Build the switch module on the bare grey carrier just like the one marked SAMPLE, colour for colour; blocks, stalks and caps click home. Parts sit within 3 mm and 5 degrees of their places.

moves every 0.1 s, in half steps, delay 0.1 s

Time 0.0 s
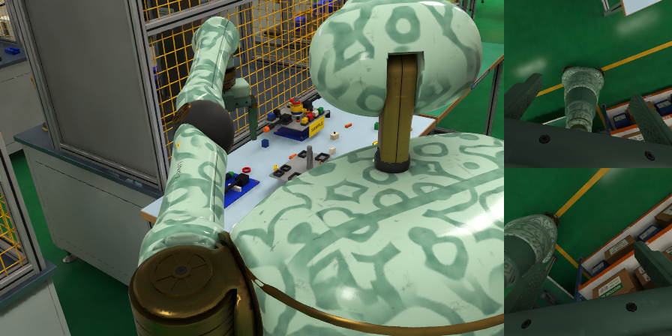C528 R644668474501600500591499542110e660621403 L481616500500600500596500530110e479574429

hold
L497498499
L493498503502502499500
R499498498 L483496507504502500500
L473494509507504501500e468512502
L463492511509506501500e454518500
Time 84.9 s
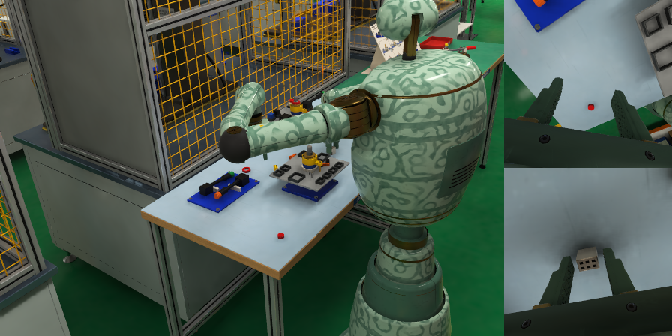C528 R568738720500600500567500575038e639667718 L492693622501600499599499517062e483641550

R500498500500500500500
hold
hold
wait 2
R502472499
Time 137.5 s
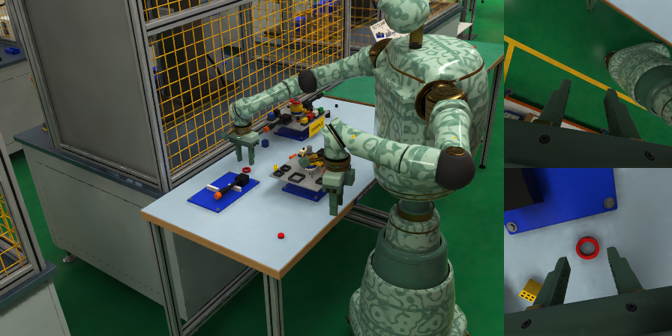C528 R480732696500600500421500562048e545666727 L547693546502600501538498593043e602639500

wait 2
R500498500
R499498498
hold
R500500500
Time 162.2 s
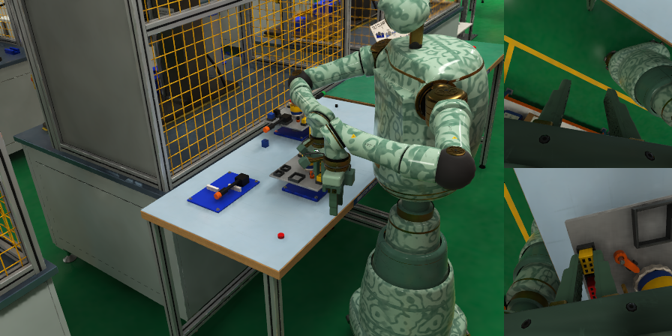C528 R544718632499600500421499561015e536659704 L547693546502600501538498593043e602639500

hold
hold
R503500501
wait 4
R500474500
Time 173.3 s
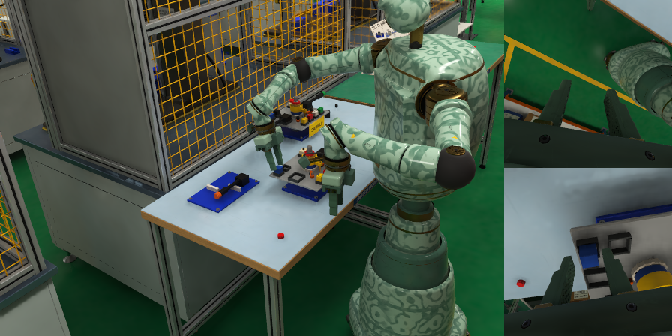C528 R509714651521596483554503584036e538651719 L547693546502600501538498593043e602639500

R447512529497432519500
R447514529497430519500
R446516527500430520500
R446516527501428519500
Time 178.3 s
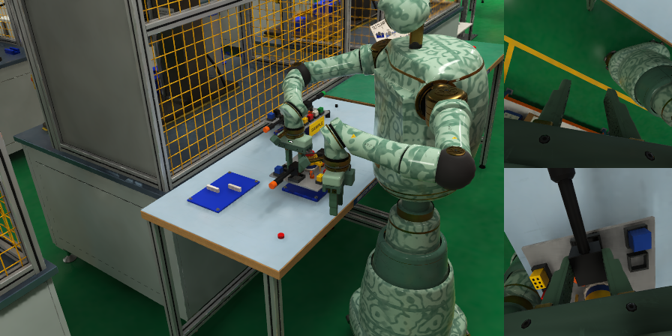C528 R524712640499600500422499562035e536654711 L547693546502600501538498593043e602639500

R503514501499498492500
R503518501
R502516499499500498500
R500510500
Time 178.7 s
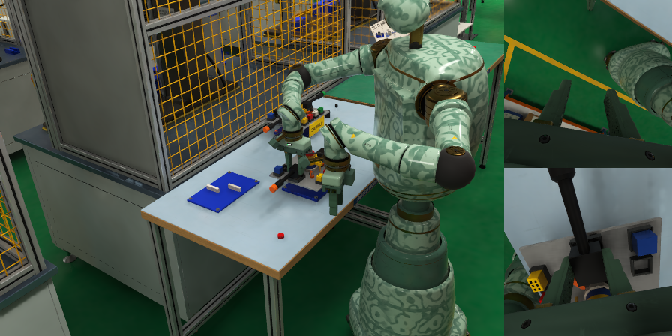C528 R524715640503600500421502561035e536656711 L547693546502600501538498593043e602639500

R498506501499500503500
R500506500499500507500
R502506499499500509500
R502504499
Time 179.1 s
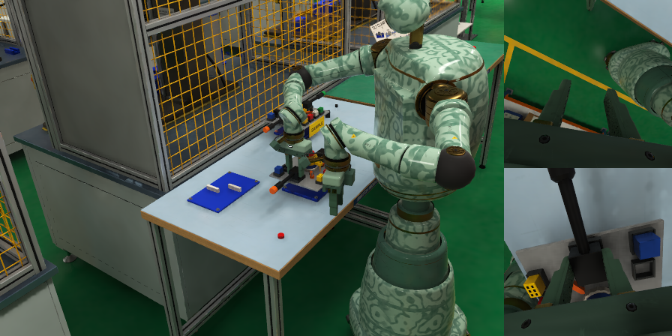C528 R524717640500600499421500562035e537657711 L547693547502600501538498593043e602639500

hold
hold
hold
R500514500
R500526500
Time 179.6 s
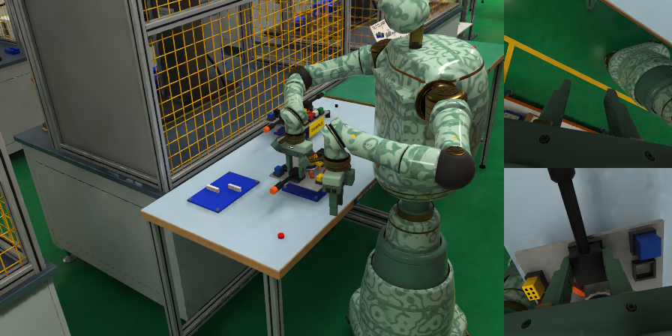C528 R524718640499600500421499562035e537658711 L547693547502600501538498593043e602639500

R500524500
hold
hold
hold
R500510500
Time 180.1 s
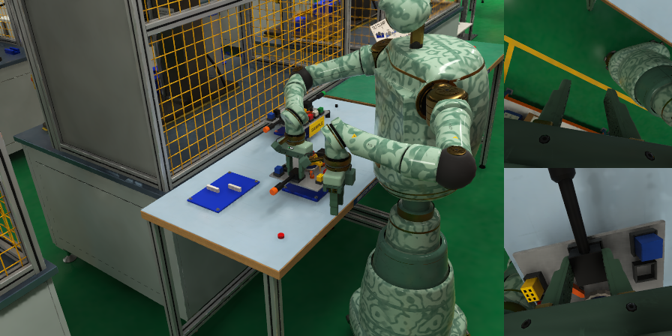C528 R524718640498600500421499561035e537658711 L547693547502600501538498593043e602639500

R500498500
R500494500
hold
hold
hold
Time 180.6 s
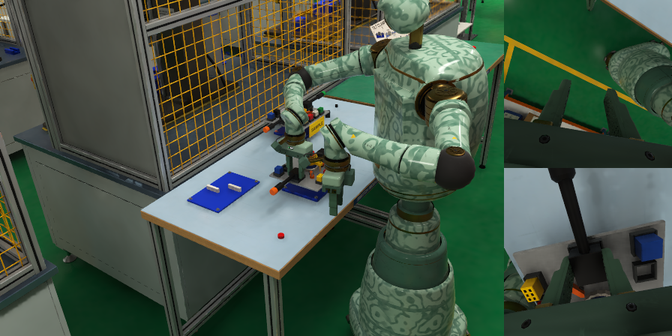C528 R524718640499600500421499561035e537658711 L547693546502600501538498593043e602639500

R500494500500500500515
hold
hold
hold
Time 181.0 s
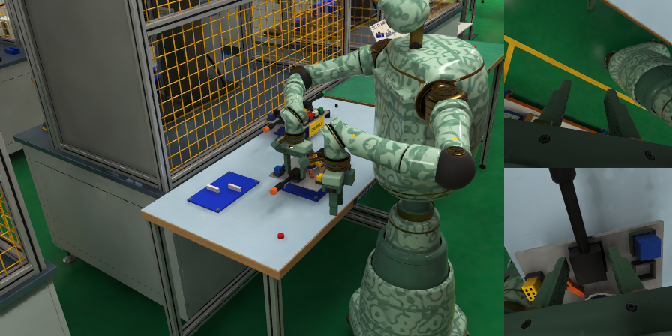C528 R524718640498600499421499561050e537657711 L547693546502600501537498593043e602639500

hold
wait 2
R503472501
R500444506500502500500e495468509
R494434537501508502500e499460535
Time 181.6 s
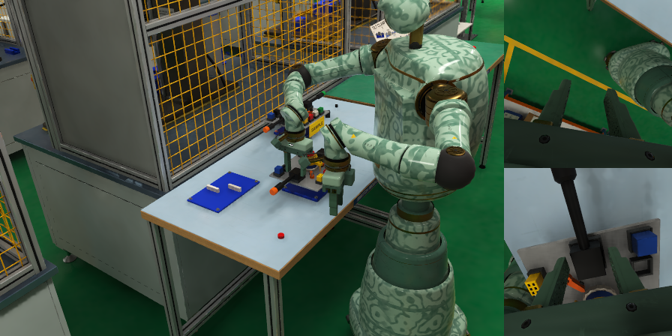C528 R524716640499600499421499561050e537656712 L547693546502600501538498593043e602639500

R489440572502516504478
R483464605500522504500
R478488624500526504500
R476500634500530506500
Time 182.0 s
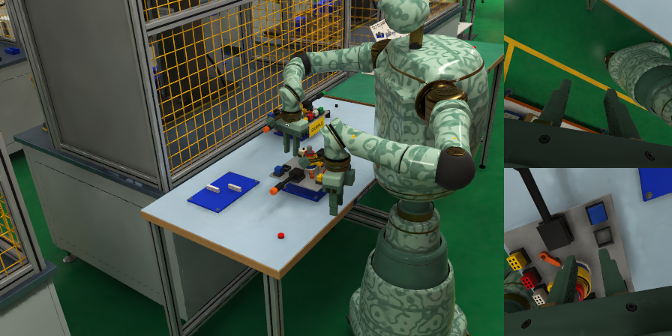C528 R521704657495600499430497571028e539648725 L547693546502600501538498593043e602639500

R478502635500530506500
R478500635500528506500
R477500636500528506500
R476502634500530506500
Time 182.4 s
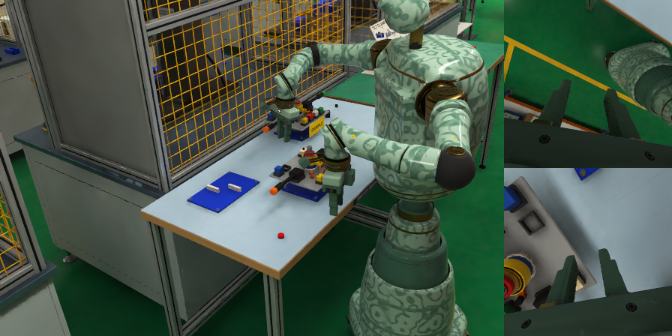C528 R516704686490600501447494584028e553646748 L547693546502600501538498593043e602639500

R478502633499530507500
R478500633499528509500
R478498633499528509500
R478500633497528508500
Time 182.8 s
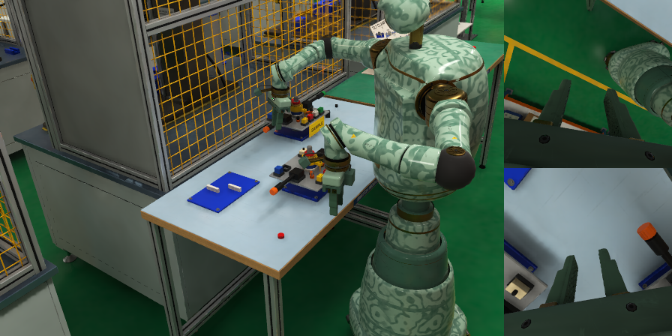C528 R511704715485599502467493594028e570645762 L547693547502600501538498593043e602639500

R478500633497528508500
R478500633497528508500
R477500631497528508500
R477500631497528508500
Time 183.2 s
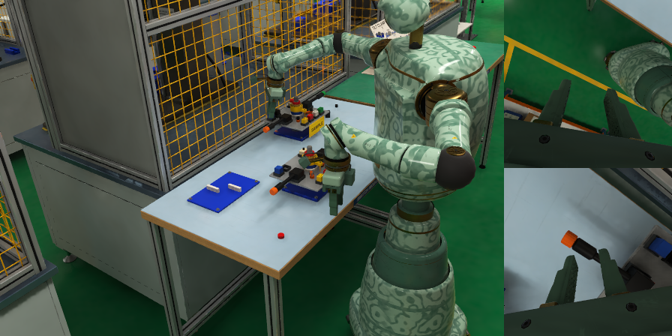C528 R506704744480598503487495599028e583642769 L547693547502600501538498593043e602639500

R477498631497528508500
R479498621497526508500
R482500607497524508500
R484500580499518507500
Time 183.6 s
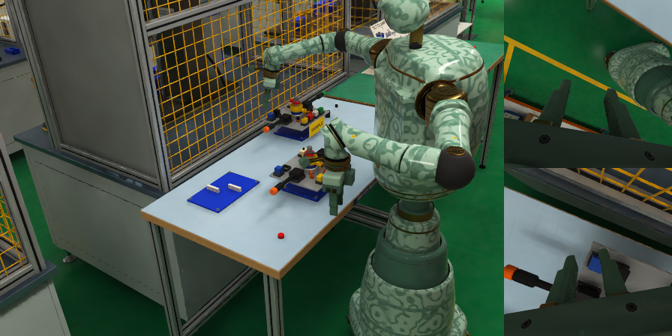C528 R502704771476597504508498600028e587641771 L547693547502600501538498593043e602639500

R488500555498512505500
R494500526499506503500
hold
hold
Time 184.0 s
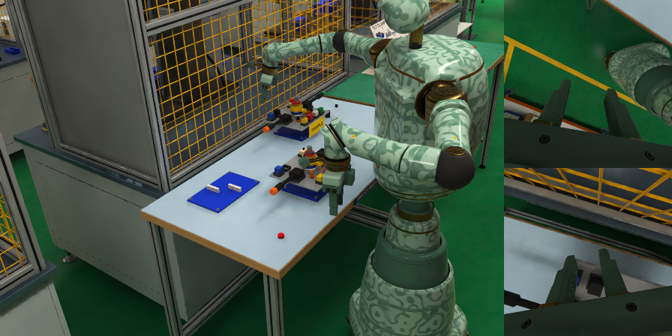C528 R500704782474596504515500599028e586642770 L547693547502600501538498593043e602639500

hold
hold
hold
B500500497
B500500487
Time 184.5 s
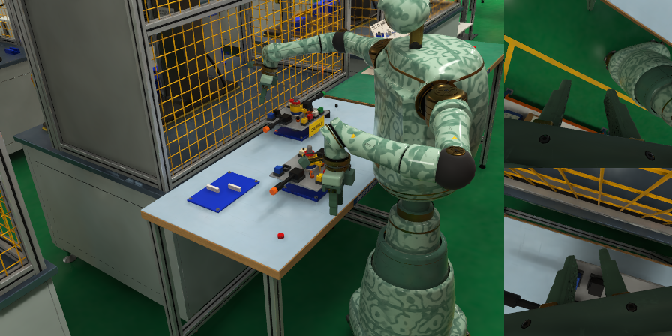C528 R500704781474596504515500599028e586642770 L547693547502600501538498593043e602639500

B500500473
B500500458
B500499446
B500499437
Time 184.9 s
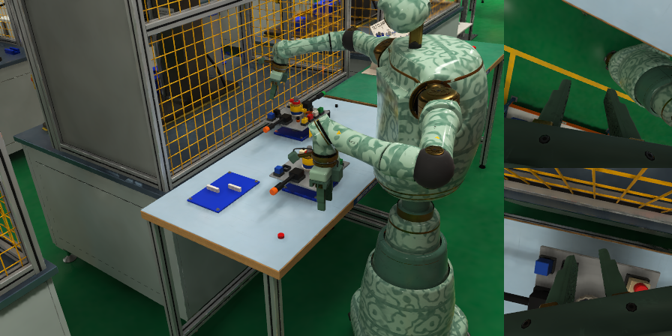C528 R514704793474596507525500597028e596642773 L538693555502600501546498589043e592639503

B499500431
B499500427
B500500427
B500500431
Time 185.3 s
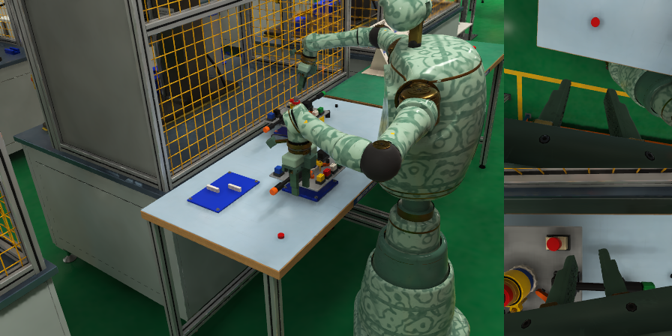C528 R550704814476596512544500590028e624642777 L523693576502600500564498577043e566639513

B500499438
B500499447
B500500459
B500500473
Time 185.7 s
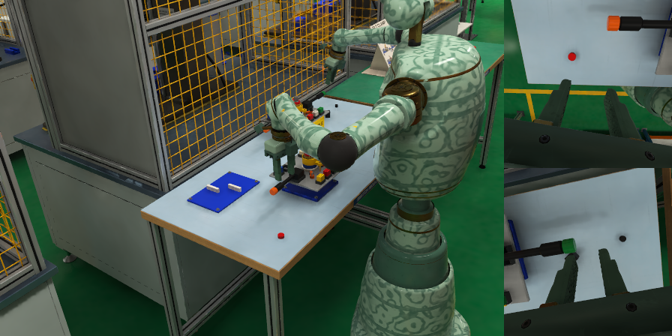C528 R582704826478596516559500581028e650642776 L514693596502600500576498565043e544639528

B500500488
hold
hold
hold
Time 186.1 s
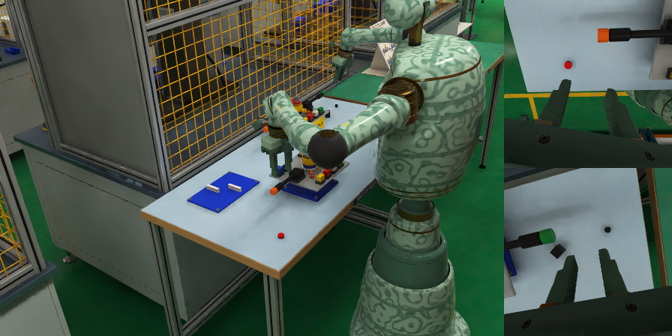C528 R588704827479596517562500578028e657642775 L513693600502600500578498562043e539639532

R504520509
R508544518501500502500
R510568528
R513582536503500503500
R513582536
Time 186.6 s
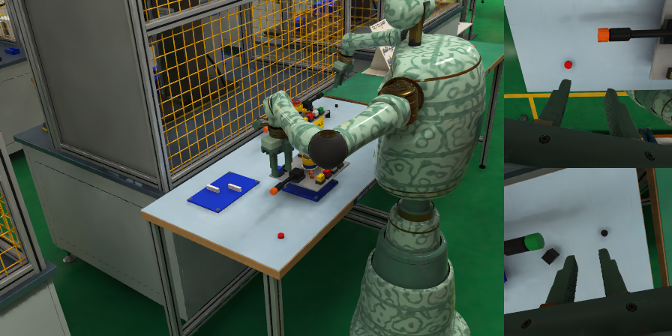C528 R589713830478596517562500579028e654645775 L513693600502600500578498562043e539639532

R511572532503500503500
R506556524
R502540514
R498520505
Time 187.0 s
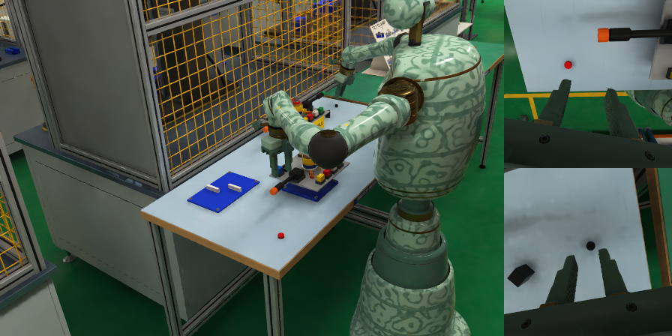C528 R591729837477596518562500579028e647652775 L513693600502600500578498562043e539639532

R500506500502500499500
hold
hold
hold
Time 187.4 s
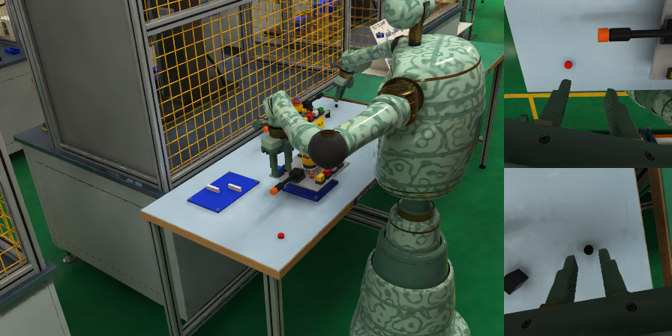C528 R591731838477596519562500579028e646654775 L513693599502600500578498562043e539639532

hold
R501498502
hold
hold
R502500499
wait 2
R494522502
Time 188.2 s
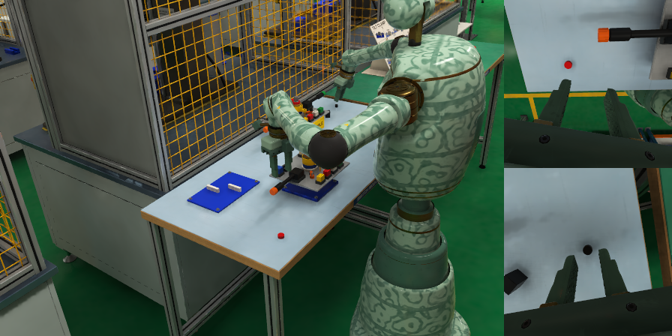C528 R591731838477596519562500579028e646654775 L513693600502600500578498562043e539639532

R490540506
R489538505
R493524505
R497512503
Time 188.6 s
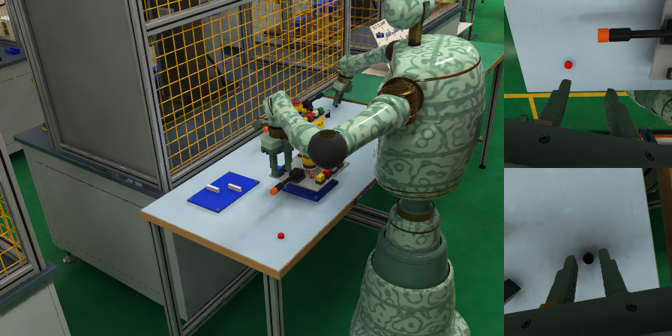C528 R589738839477596518562500579028e640658773 L513693600502600500578498562043e539639532

R498506501
hold
hold
R500500500500500500472
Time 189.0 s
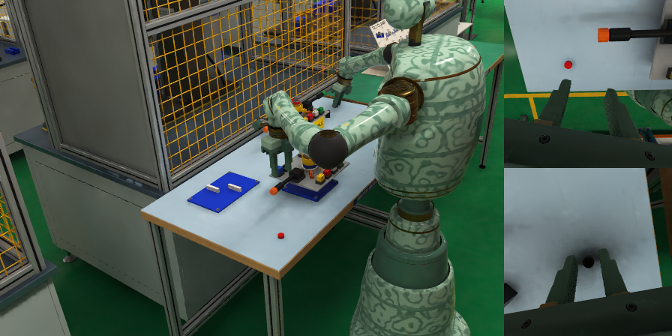C528 R589740839477596518562500579028e638660773 L513693600502600500578498562043e539639532

hold
hold
hold
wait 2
R503472497
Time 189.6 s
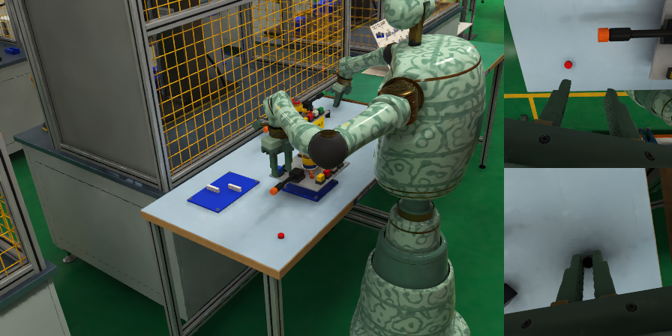C528 R589740839477596518562500579013e638660773 L513693599502600500578498562043e539639532

R504444490
R498426464500496500500
R487428432498494501500
R475444400498492501500
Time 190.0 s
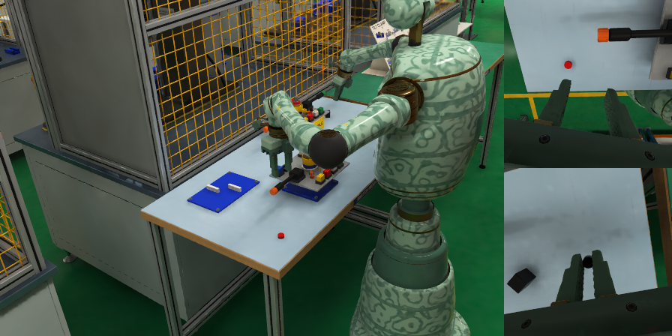C528 R588728834477595519560499580013e646653775 L513693600502600500578498562043e539639532

R469462381498490501500
R467472371497490499500
R467474371497490499500
R467474371497490499500
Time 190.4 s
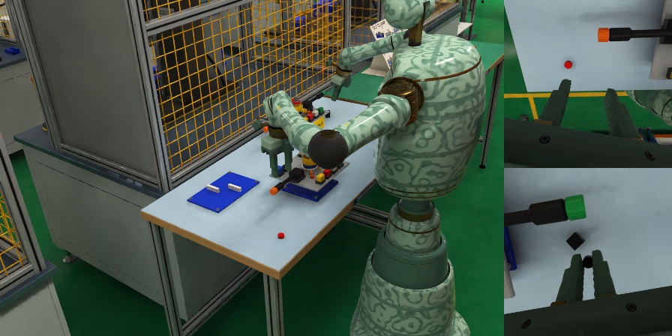C528 R582720809476595518555498583013e658645774 L513693599502600500578498562043e539639532

R467476371497490499500
R465476369497490499500
R465474369498490501500e476498506
R467474369498490501500e466504506
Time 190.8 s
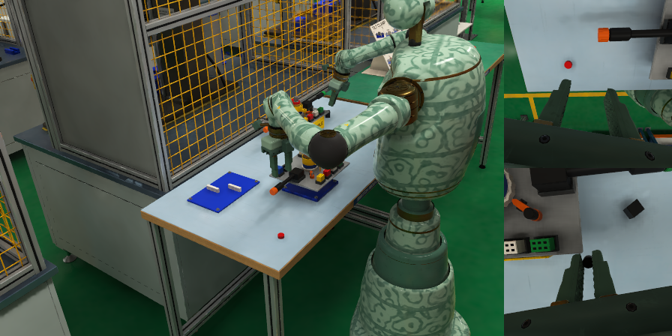C528 R574714782475595516549499587013e659644774 L513693599502600500578498562043e539639532

R467474371497490499500
R467476371497490499500
R466474371498490501500
R466474371499490498500
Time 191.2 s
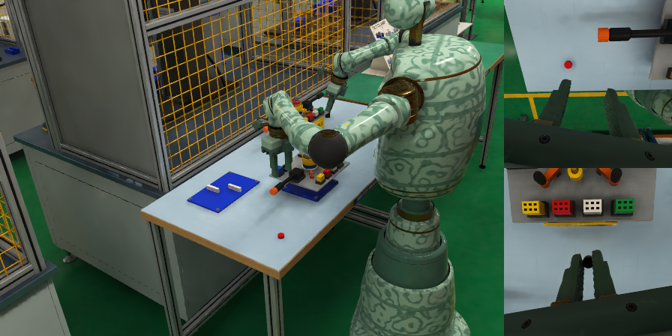C528 R567709755473595514543499590013e650647775 L513693600502600500578498562043e539639532

R466474373499488498500
R467474371500488500500e383508484
R467474371498490501500
R468474372498490501500
